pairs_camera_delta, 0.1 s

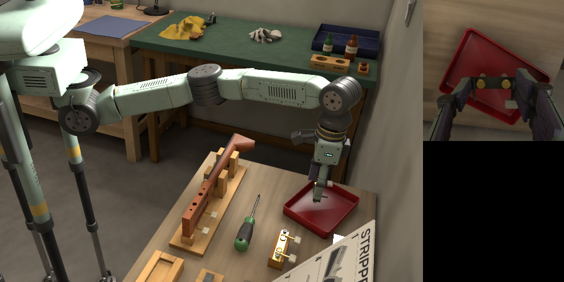R 265 107 924, -3 83 56, 24 -54 81, 59. Base. Camera 689, 3 -82 -57

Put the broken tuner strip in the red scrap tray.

position x=-1 y=+25 z=+17 rotation rx=+0.5 ry=+0.0 rz=+0.0 grip=-10 | base forward=+0 left=+0 turn_left=+0.0
